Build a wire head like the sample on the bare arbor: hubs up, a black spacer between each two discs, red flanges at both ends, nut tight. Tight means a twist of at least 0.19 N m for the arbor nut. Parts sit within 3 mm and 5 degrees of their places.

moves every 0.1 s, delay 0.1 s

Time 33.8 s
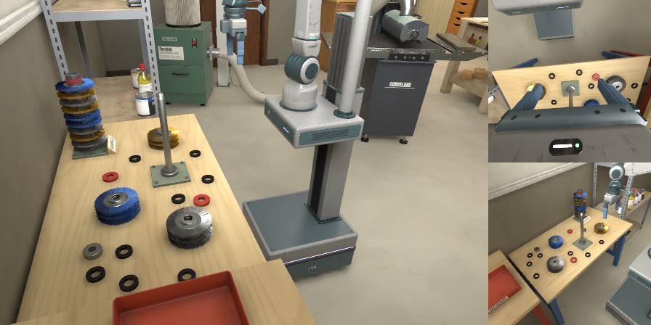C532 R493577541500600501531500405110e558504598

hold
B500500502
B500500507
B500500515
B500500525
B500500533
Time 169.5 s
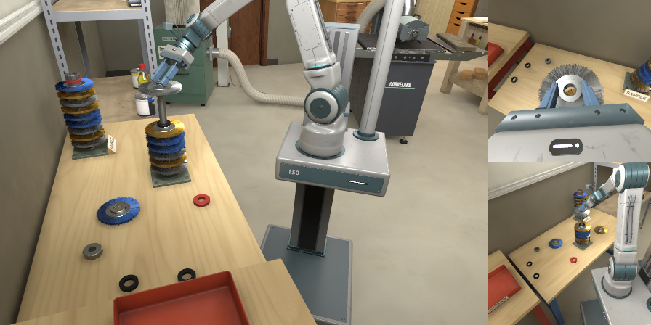C532 R430592521446564446430500571044e532512522

R499501503
hold
hold
R499503499
R499507498
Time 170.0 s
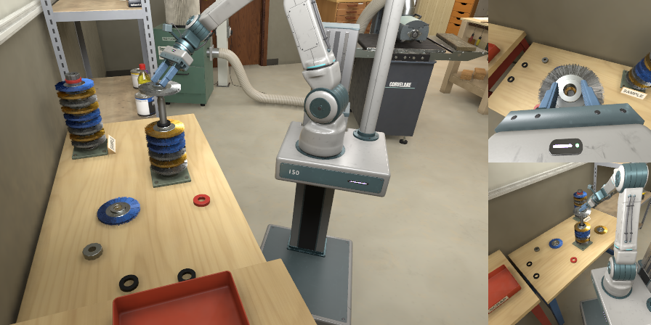C532 R429593523445564447431500572044e531512523

R499511498
R500513499
R500517500
R500520500
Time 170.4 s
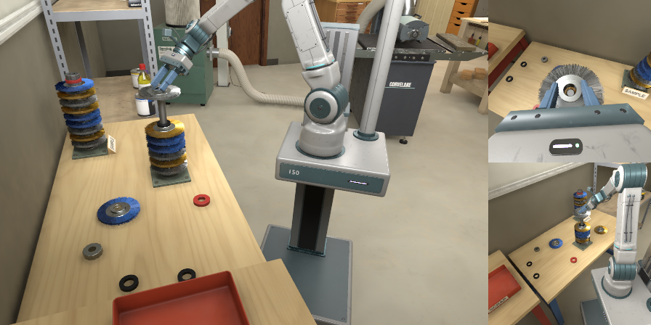C532 R429597523445564447431500572044e529513524

R501524500
R501528500
R500532500
R500534500
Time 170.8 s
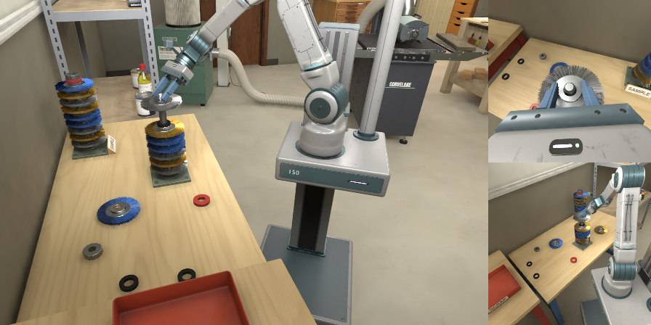C532 R429607523445564447431500572044e525516526

R500532500
R500526500
R500519500
R500513500500500500526
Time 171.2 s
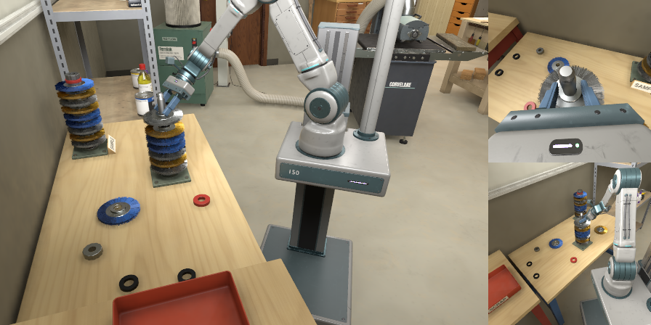C532 R429620523445564447431500572044e519520530

R500507500
hold
hold
hold
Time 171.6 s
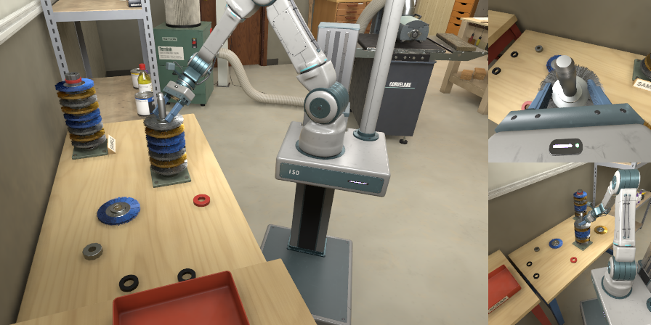C532 R429623523445564447430500572070e517522532

hold
R505498504
R512496509500501500500
R527491511499501501500
R539487506499501501500
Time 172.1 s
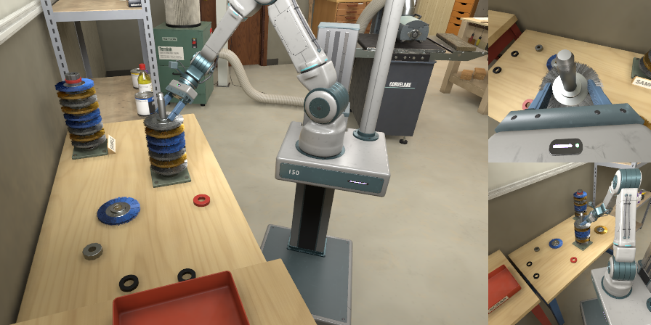C532 R432622525444564447431500573070e518521532

R544486489499500501500e534481490
R541489470499498501500
R533496455499496500500
R525501448500495500500
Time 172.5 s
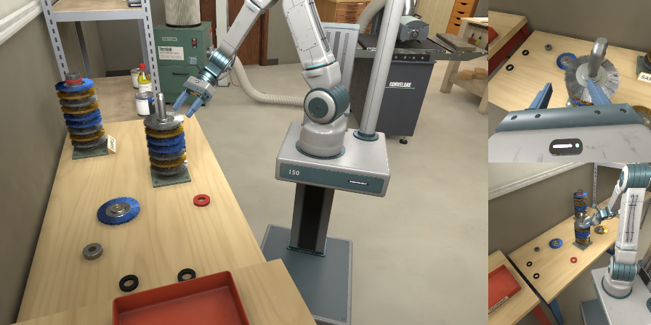C532 R448618519444562446431500572070e530514528

R518508444500494500500
R513512443500493500500
R508517444500493499500
R505520445500493499500
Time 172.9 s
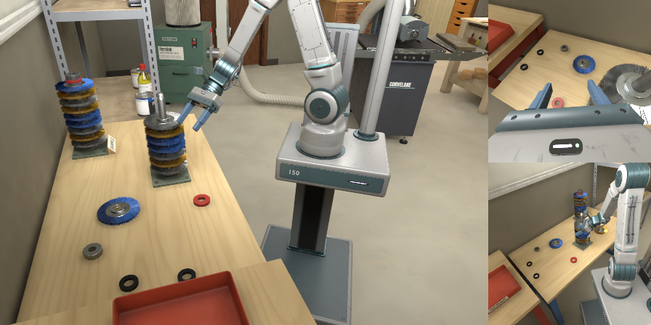C532 R455621497448562441425500566070e533511521

R503523445500493499500
R503524446501493500500e473511496
R502525447501493500500
R503526448501494499500
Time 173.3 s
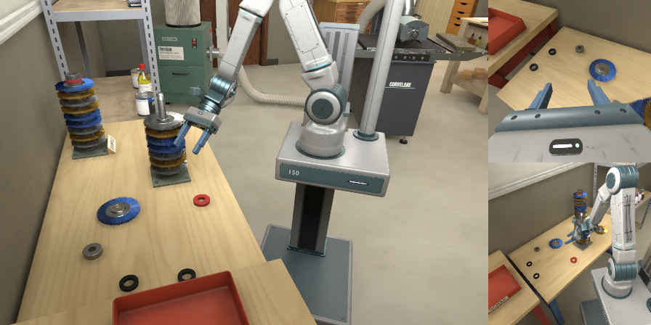C532 R456629477454563438419500559070e524514518

R503527448500494499500
R503528448501493500500
R503528449501493500500
R504529449501494500500e467523475
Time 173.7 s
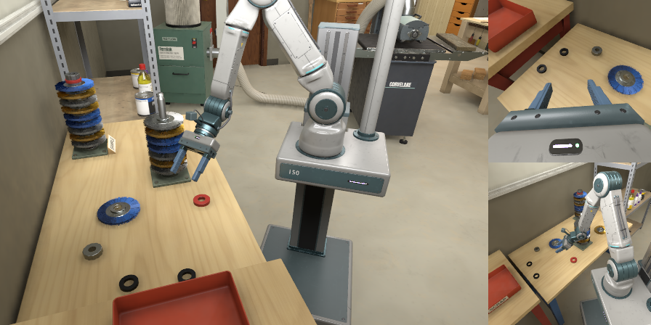C532 R458641454461564434414500551070e511522512

R505529449500495500500
R506529450500495500500
R506529450500495500500
R506529450500495500500
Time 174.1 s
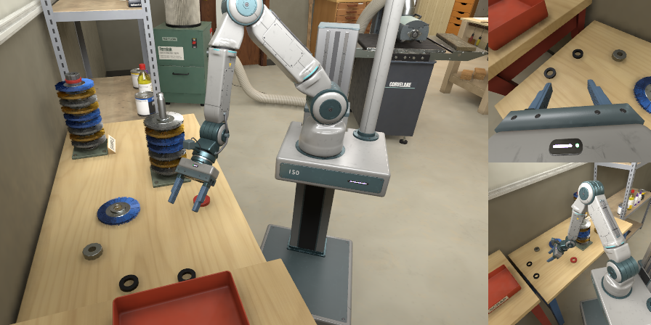C532 R460653434467565431410500544070e498531501

R507529451500496500500
R507529451500496500500e485529462
R507528452500496500500e487530464
R506526456499497500500e490529466
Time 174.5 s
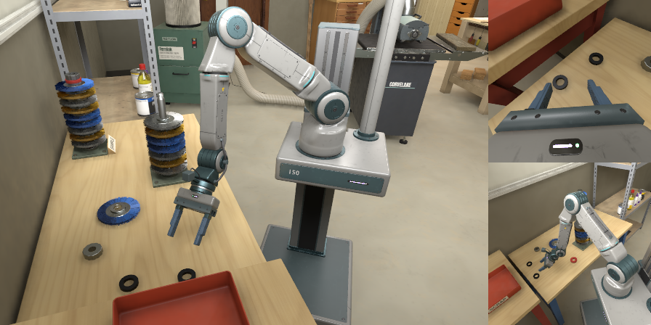C532 R462663416471565430408500539070e491543484

R506519467499498500500e495522473
R505513478e498514482
R502506490
R500502497
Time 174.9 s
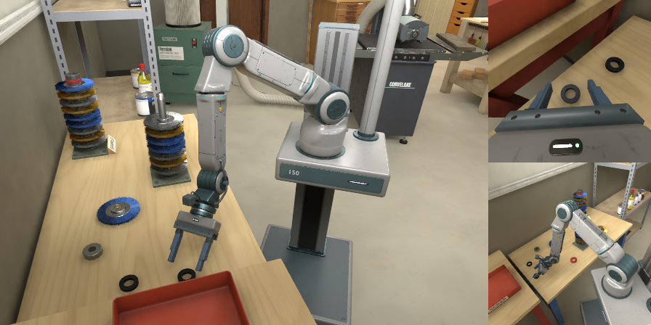C532 R464672401473564428407501536070e488552474

hold
hold
hold
R500510500
R500519500
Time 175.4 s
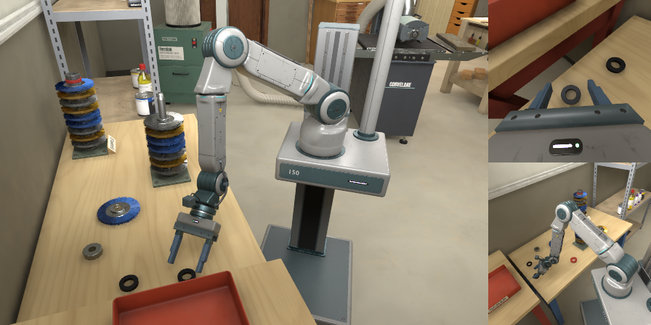C532 R464672401473564428407501536070e488553473

R500523500
R500518500
R500511500
R500506500
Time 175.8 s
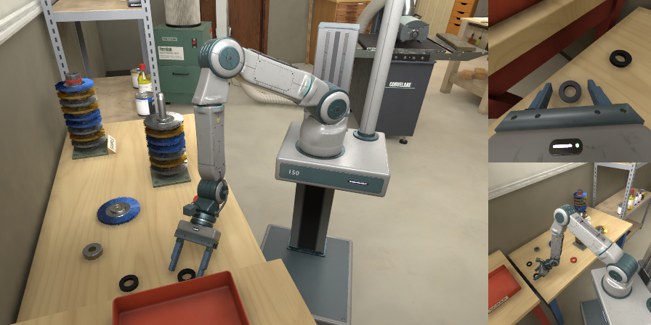C532 R464680401473564428407501536070e485559470

hold
hold
R500500500500500500460
hold
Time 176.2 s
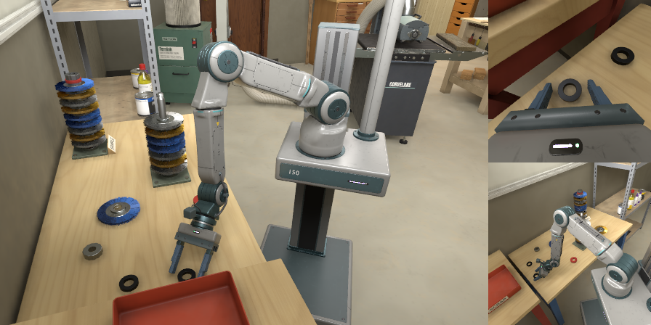C532 R464681401473564428407501536070e485560470

hold
hold
R500499501500500500490
R499496506500500500490
R497491513500500500490
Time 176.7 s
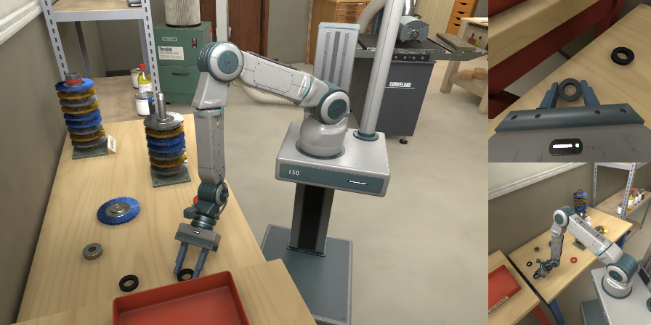C532 R464681401473564428407501536043e485560470

R494482525499501501500
R491473535499502501500e502475534
R490468543
R489466545500502500500
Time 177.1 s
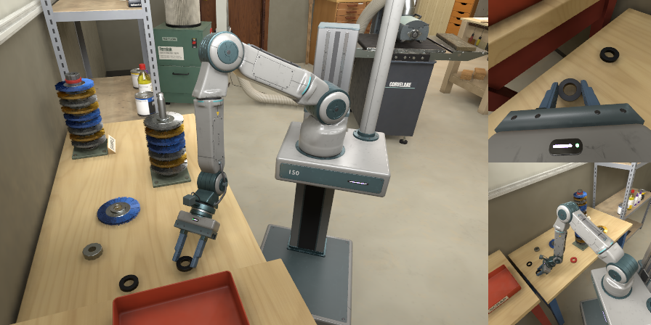C532 R462675410471563428407500537043e485554477

R489466545499502500500
R489466545499503500500
R489465545499503500500
R489465545500503500500e522471540
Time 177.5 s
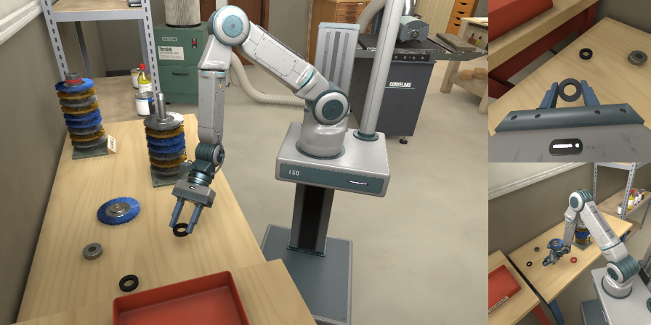C532 R458661428469563429408500540043e490541494

R488464544500504500500e525472539
R488464544500504500500
R488464543500504500500
R488464543500504500500
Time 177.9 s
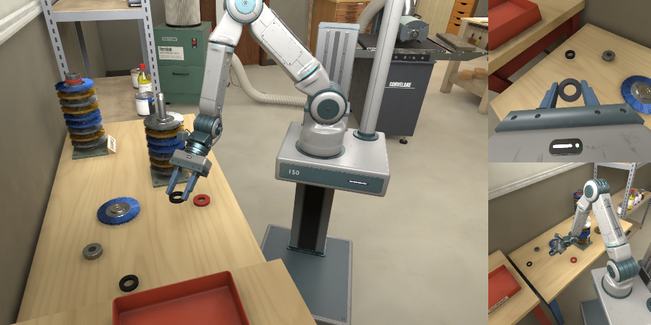C532 R453647446465563430411500545043e500530509

R487464544500505500500
R487463544500505500500
R487463543500505500500
R486463542500505500500
